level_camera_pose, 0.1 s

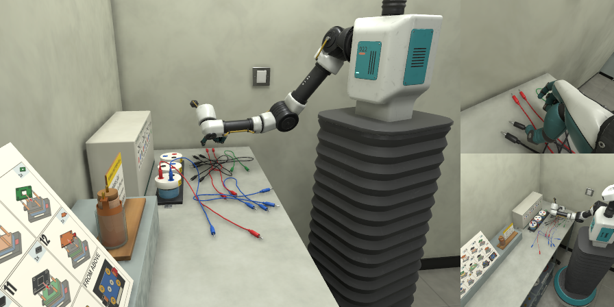R -88 436 1418, -32 86 40, 74 -3 67, 42, tips 15 7 119, 15 86 121, 6 43 74, -10 40 66, -21 39 60. Base. Camera 512, 0 33 95, 100 0 0
R478609604468586540574497567042t500500500i500500500m500500500r500500500l500500500 B500500500

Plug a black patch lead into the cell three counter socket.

R478616605469587537577500564043i500499499m499500499
